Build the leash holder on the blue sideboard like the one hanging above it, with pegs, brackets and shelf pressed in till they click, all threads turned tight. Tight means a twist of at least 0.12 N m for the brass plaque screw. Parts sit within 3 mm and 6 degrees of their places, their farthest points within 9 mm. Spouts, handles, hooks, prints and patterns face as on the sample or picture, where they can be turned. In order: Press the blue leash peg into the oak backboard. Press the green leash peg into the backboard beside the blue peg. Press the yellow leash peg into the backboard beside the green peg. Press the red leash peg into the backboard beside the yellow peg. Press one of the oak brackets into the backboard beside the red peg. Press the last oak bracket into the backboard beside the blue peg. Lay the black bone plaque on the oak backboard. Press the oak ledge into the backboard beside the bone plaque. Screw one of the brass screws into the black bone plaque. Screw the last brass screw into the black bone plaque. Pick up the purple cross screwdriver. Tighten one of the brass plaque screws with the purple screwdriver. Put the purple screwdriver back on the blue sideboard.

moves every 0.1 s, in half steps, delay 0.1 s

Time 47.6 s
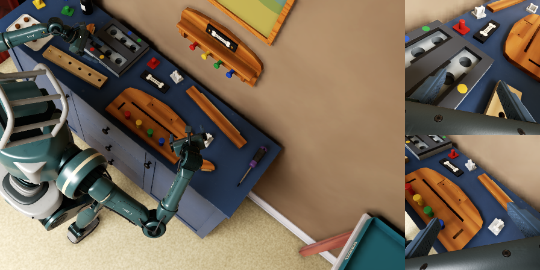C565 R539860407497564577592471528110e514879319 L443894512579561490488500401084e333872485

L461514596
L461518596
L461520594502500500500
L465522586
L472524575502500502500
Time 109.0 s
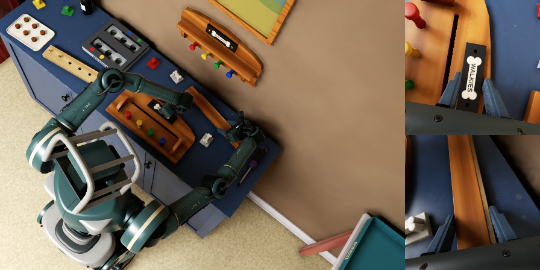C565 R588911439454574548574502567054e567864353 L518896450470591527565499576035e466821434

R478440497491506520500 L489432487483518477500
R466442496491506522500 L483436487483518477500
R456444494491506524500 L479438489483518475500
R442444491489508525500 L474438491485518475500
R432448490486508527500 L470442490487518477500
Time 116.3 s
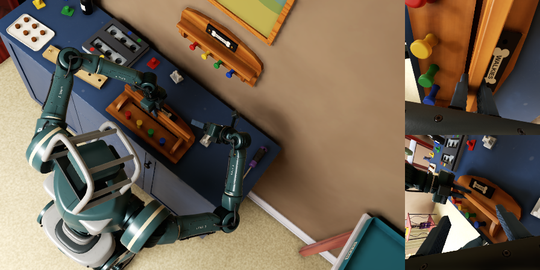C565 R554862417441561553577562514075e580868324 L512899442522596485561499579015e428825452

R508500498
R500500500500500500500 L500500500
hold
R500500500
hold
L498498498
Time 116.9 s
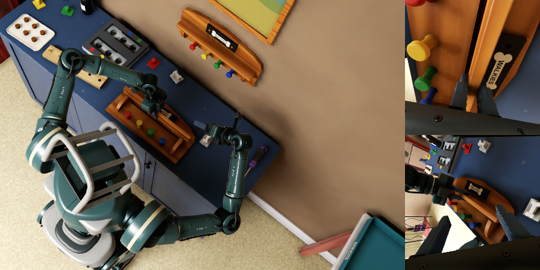C565 R556862416444562554579559514075e580868323 L512901442520597485559500581015e429826452

L497502490
L493504484498500498500
hold
L498500496
hold
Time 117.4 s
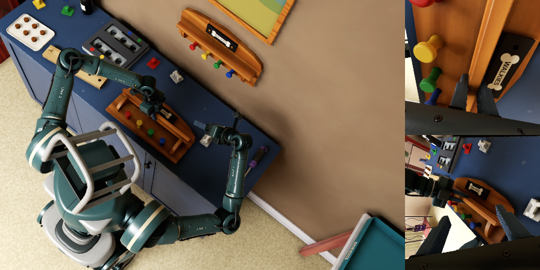C565 R556862416444562554579559514075e580868323 L511902440521596484559501581015e428826452

hold
L498498502502500502500
L496498502506500506500
L498498502506500506500
L498498502504500506500
L498504502
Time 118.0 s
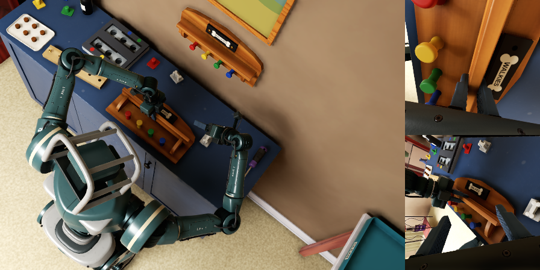C565 R556862416444562554579559514075e580868323 L511902440518598487559500581015e430824452

L500508500
L504508498
L506506496
L506504492
L506504494500500498500
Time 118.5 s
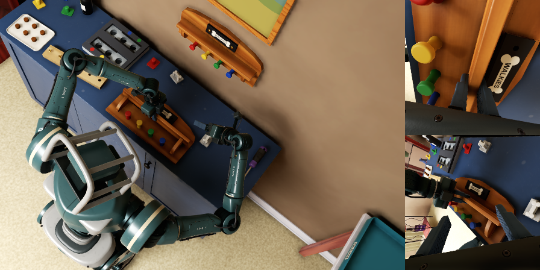C565 R556862416444562554579559514075e580868323 L511903440517598487559501581015e432825451

L504508494498500496500
L502510498496500496500
L498512500496500496500
L498512502496500496500
hold
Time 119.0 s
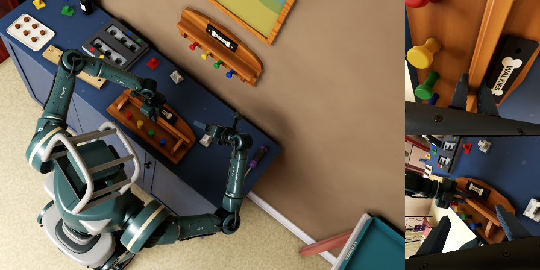C565 R556862416444562554579559514075e580868323 L512905440521597485559499581015e430827452

L498508500
hold
hold
L498518500
L496528498
L496538496
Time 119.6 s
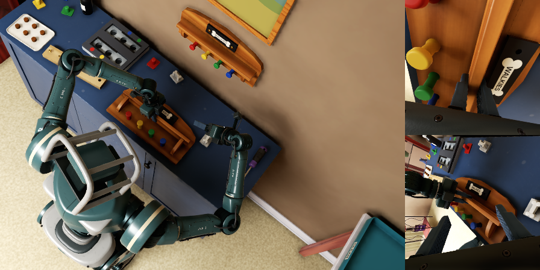C565 R556862416444562555579559514075e580868323 L512906440521597485559499581015e430827452

L496546496
L496548496
hold
hold
L498536496
L498522498e504506500
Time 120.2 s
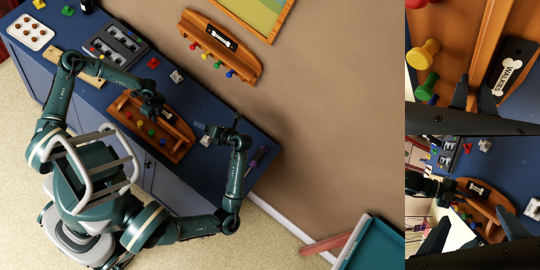C565 R555862416444562555579559514075e580868323 L512906440521597485559499581015e430828452

L500512498e500500500
L500502498e500500500
L500500498
hold
hold
hold
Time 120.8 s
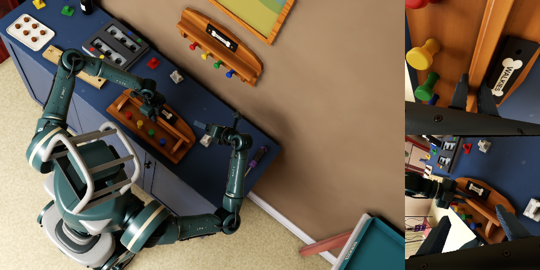C565 R556862416444562554579559514075e580868323 L512906440521597485559499581015e430827452

L500508498
L500516498
L500512498
L500508498498500500510
hold
hold
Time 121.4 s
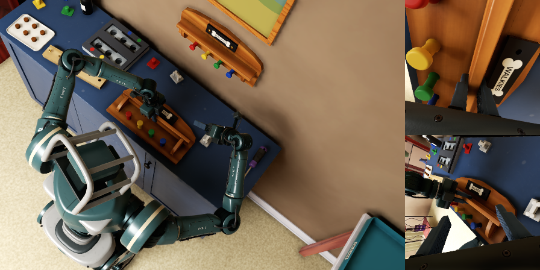C565 R556862416444562554579559514075e580868323 L512906440521597485559499581015e430827452

L500500500498500500500
L500494502
L498480504
L496462506
L494454506
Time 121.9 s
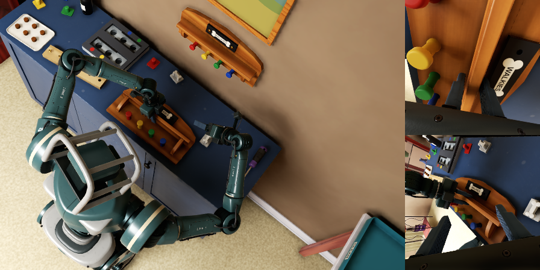C565 R556862416444562554579559514075e580868323 L511905440521596484559500581025e429826452

L492458506
L483470511
L469482520502500502500
L446490533502498504500
L425492546502498504500
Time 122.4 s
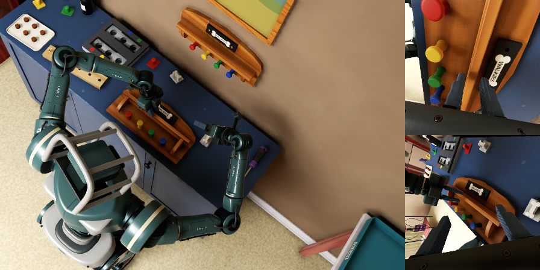C565 R556862416444562554579559514075e580868323 L507895443521597485559500581025e423822452

L413494553502498504500
L409494557504496506500
L409496557504496506500e427500488
L407500557504498506500e427500484
L407500559504498506500
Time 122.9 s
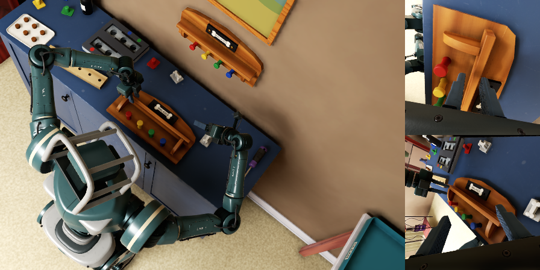C565 R556862416444562554579559514075e580868323 L483893457517598488557501582025e402823450

L407500559504496506500
L407502559504496506500
L407502559504498506500
L409502559504498506500
L407504559504496506500
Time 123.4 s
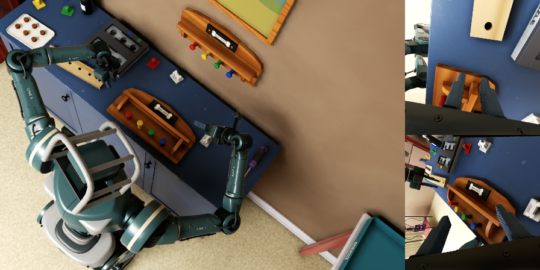C565 R556862416444562554579559514075e580868323 L457893473512599491554501584025e384827445

L407504559504496506500
L409504559504496506500
L407506559504496504500
L407506559506498504500
L407506559506498506500
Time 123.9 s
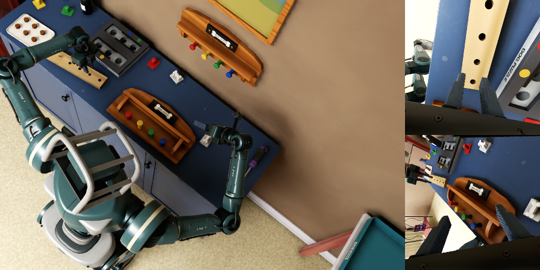C565 R556862416444562554579559514075e580868323 L431895489508600494551501586025e374832440

L407508559504496506500
L407510559504496506500
L407512559504496506500
L415514555504496504500
L423516550506498504500
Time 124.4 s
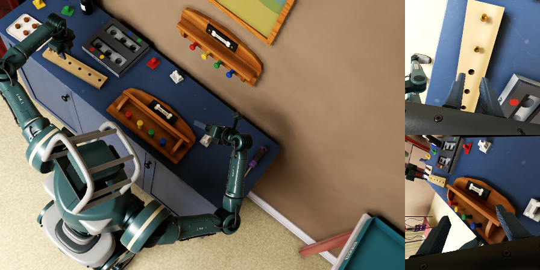C565 R556862416444562554579559514075e580868323 L404897505503600497549501587025e372834438

L436516541506498504500
L452514529
L469514520502498502500
L483514513
L494510506500500502500
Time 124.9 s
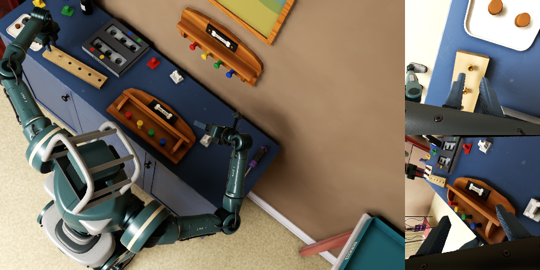C565 R556862416444562554579559514075e580868323 L388901515501600500547500588025e376836441

hold
hold
hold
L496512496
L492522494
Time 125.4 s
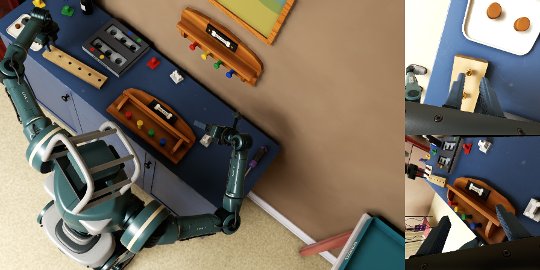C565 R556862416444562554579559514075e580868323 L387903515500600500547500588025e377836442

L492526494
L496522496
L498512498
hold
L500500500
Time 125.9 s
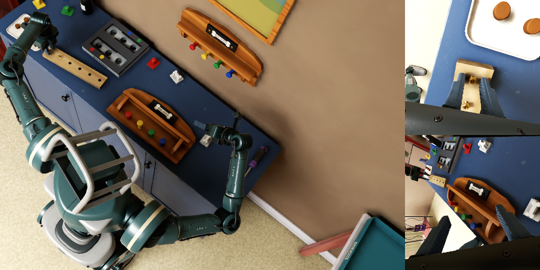C565 R556862416444562554579559514075e580868323 L386908514500600500547500588025e376838441

L500500500500500500475
hold
hold
hold
hold
hold
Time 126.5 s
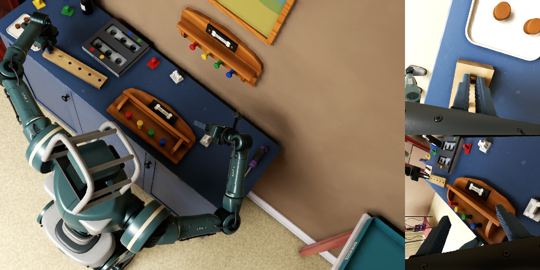C565 R556862416444562554579559514075e580868323 L386908514500600500547500588010e376838441

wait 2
L502484500
L504468500e498484496
L510468497500498500500
L523474489
L539478480
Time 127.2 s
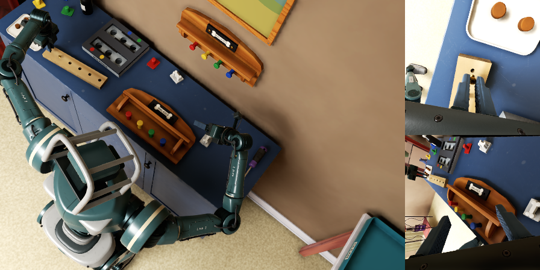C565 R556862416444562554579559514075e580868323 L388902513500600500546500589010e375835441

L556478473
L572482466500498500500
L584484461
L591486455498498500500
L595490453498496500500
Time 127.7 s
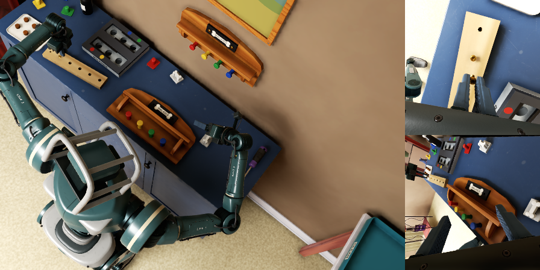C565 R556862416444562554579559514075e580868323 L406897505499600501545500589010e372834438

L595492455
L595494455e523480513
L595496453498498498500
L595496455500496498500
L595498455
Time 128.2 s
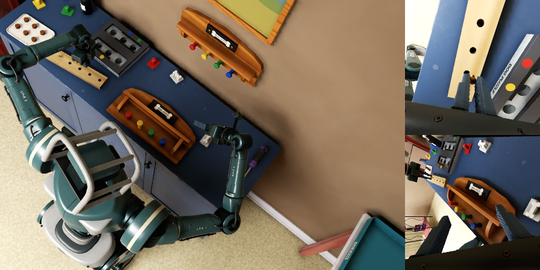C565 R556862416444562554579559514075e580868323 L433895492499600500543500590010e377831442

L595500455500498500500
L593502453498498500500
L593500455498498500500
L593502455e567482522
L595504455500498498500e569480518
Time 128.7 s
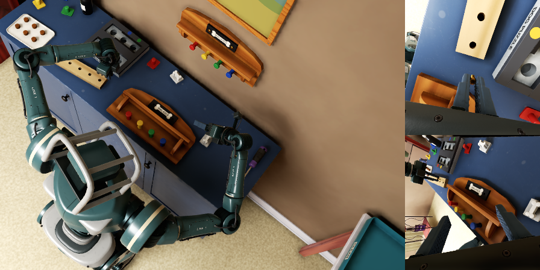C565 R556862416444562554579559514075e580868323 L459895480499600500541500591010e391827448

L593504455500496498500
L593506455500496500500
L592508457
L594510457500498500500
L590512457
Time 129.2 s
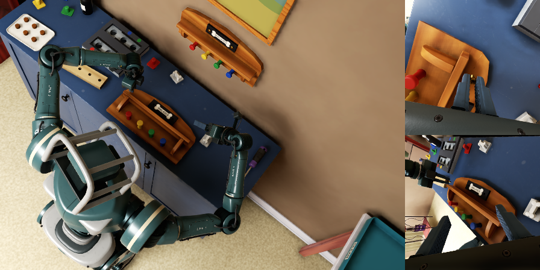C565 R556862416444562554579559514075e580868323 L485897468499600500538500592010e412824452

L582516460500498498500
L568518468500498498500
L553518475
L535520482
L521518489
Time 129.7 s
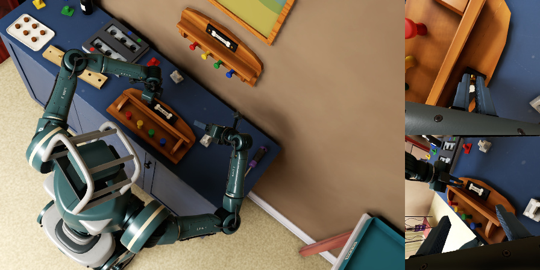C565 R556862416444562554579559514075e580868323 L505901459499600500537500593010e432826451

L508512496
L502504500500498500500
hold
L500498500500500500500
L500500502
L504502504
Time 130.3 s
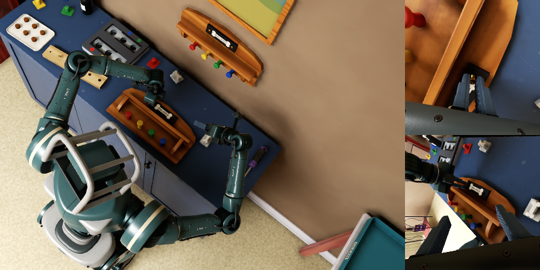C565 R556862416444562554579559514075e580868323 L506903458500600500536500593010e435828451

L506504506500500498500
L504506504
L502508502
L500512500
L500514498
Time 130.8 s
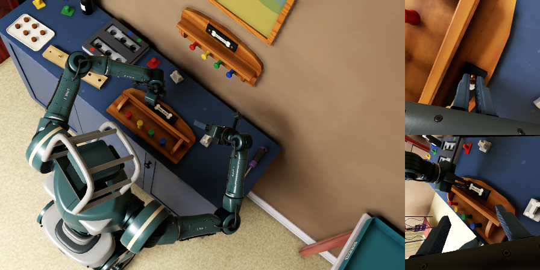C565 R556862416444562554579559514075e580868323 L507905459501600500536500593010e436828451

L500514500
L500514500
hold
L500504500
hold
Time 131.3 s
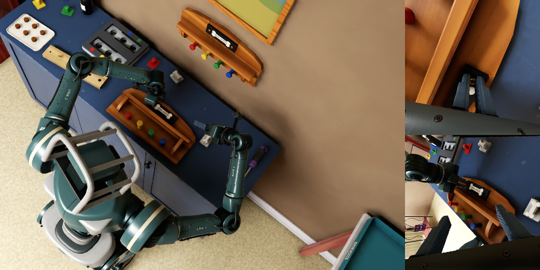C565 R556862416444562554579559514075e580868323 L507908459500600500536500593010e436830451

hold
L500500500502544498500e500496500
L500500500502590498500
L500500500502606498500
L500500502502606498500
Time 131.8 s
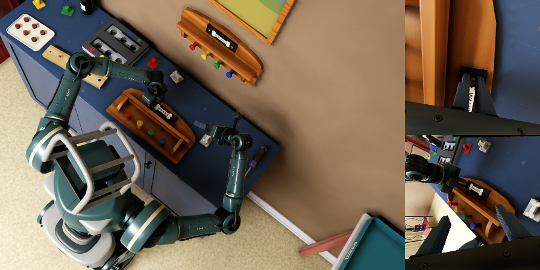C565 R556862416444562554579559514075e580868323 L507908459500600500572500569010e436830451

L500500502502604498500
L502500502502604498500
L502500502502606498500
L502500502502606498500e500498500
L502500502502606498500
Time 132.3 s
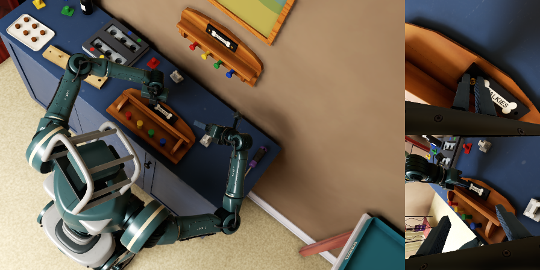C565 R556862416444562554579559514075e580868323 L507908459500600500597500476010e435833452

L502500502502608498500
L502500502502606498500
L504500502502606498500
L504500502500606498500
L504500502500606498500
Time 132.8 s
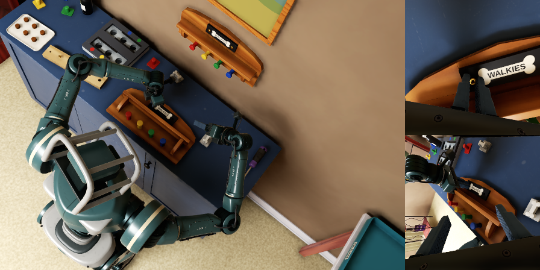C565 R556862416444562554579559514075e580868323 L507908459500600501532501405010e435834452

L504500502502606498500
L504500500502606498500
L504500500500606498500e502500500
L504500500500606498500
L504500500502606498500
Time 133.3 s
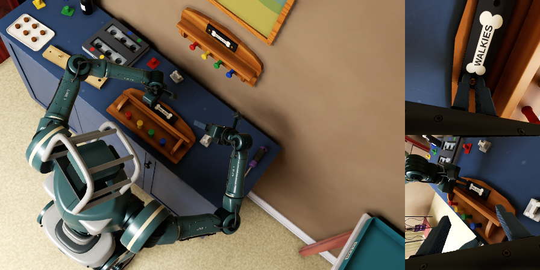C565 R556862416444562554579559514075e580868323 L507908459500600501436501423010e434836452

L502500500502606498500
L502500498502606498500
L502500498502606498500
L502498498500606500500
L502500498500606500500e502498500
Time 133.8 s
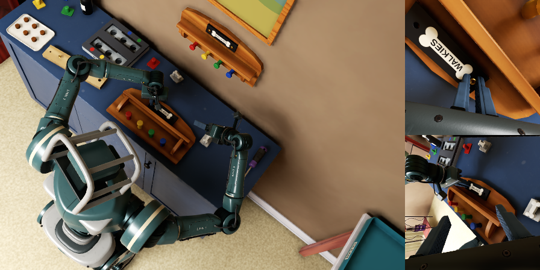C565 R556862416444562554579559514075e580868323 L507908459501600501401501513010e434837452

L502498498502606500500
L502498498502606500500
L502498498502608500500
L500498498502600500500
L500498498500562500500
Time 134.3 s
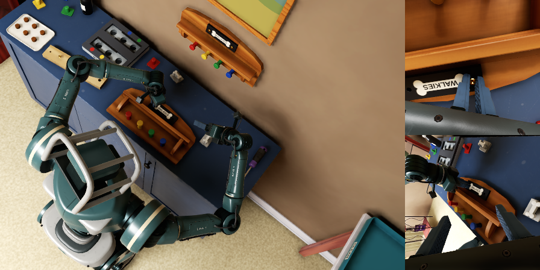C565 R556862416444562554579559514075e580867322 L507908459501600501457500590010e434838452

L500498498500522500500
hold
hold
L500498498500500500510
L500498498500500500506
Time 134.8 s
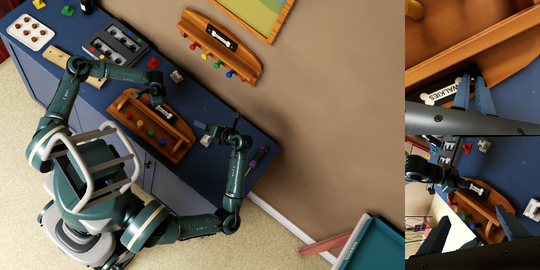C565 R556862416444562554579559514075e580867322 L507908459501600501475500597012e434838452

L500500500500492500500
L500502502500452500500
L500502502500412500500
L500500500498394500500
L500500500498390500500
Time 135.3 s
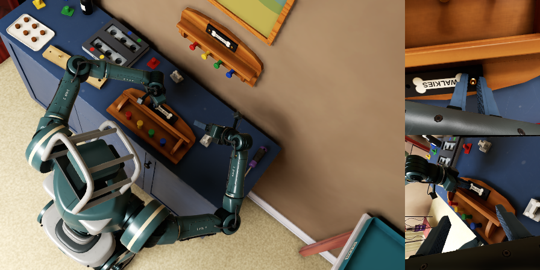C565 R556862416444562554579559514075e580867322 L507908459501600501436500577016e434838452

L498500500500390500500
L500500500500390500500e500494500
L500500500498390500500
L500500500498390500500
L500502500500392500500
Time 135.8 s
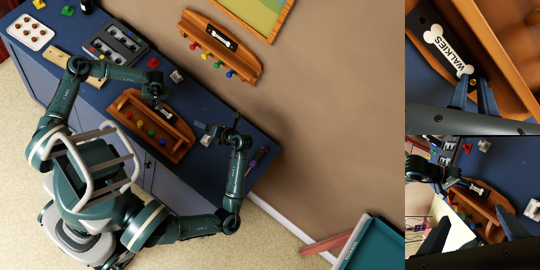C565 R556862416444562554579559514075e580866322 L507908459501600500401501483016e434838452

Re502500500 L500500500500390500500e502492500
L500500500498392500500
L500500500500392500500
L500500500500392500500
L500500500500392500500
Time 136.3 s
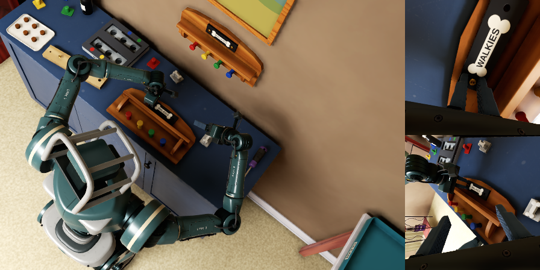C565 R556862416444562554579559514075e580866322 L507908459500600501464501407016e434837452

L500500500500390500500
L500502500500390500500e502490498
L500500500500390498500
L500500500500390500500
L500502500498390500500
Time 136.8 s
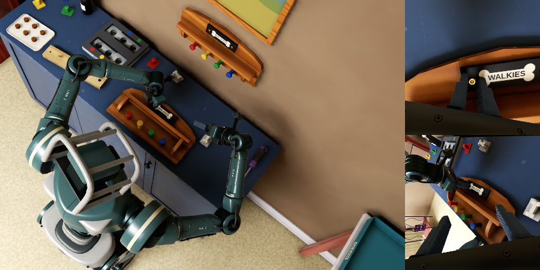C565 R556862416444562554579559514075e581868323 L507908459501600501563500422016e435836452

L500502500498390500500
L500502500500390500500
L500502500500390500500
L500502498500392500500
L500502498498390500500
